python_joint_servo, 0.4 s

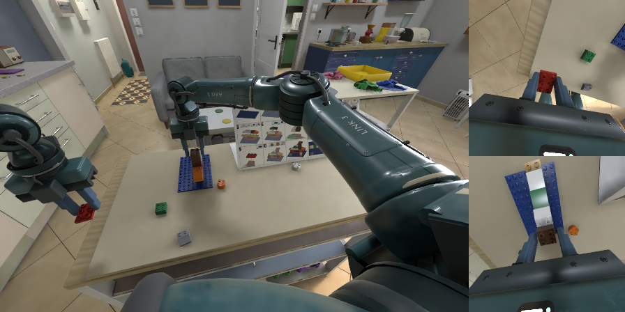R joints 97 13 -103 59 -77 84 -123, 580 -84 140, -1 0 -100, -21 -98 0, 40. L joints 101 47 -98 106 -82 88 55, 447 197 164, -1 0 -100, -5 -100 1, 30. Torso joints 346. Base. Head -23 40. Camera 107 -33 504, 70 -30 -64, -39 -92 0
right.servo_j([1.700, 0.228, -1.803, 1.031, -1.352, 1.467, -2.150])
right.gripper.move(0.040)
left.servo_j([1.760, 0.821, -1.715, 1.845, -1.440, 1.531, 0.965])
left.gripper.move(0.030)
torso.move(0.346)
base.move(0.000, 0.000, 0.000)
head.move(-0.400, 0.700)

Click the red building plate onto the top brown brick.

right.servo_j([1.744, 0.234, -1.786, 1.035, -1.334, 1.512, -2.120])
left.gripper.move(0.000)
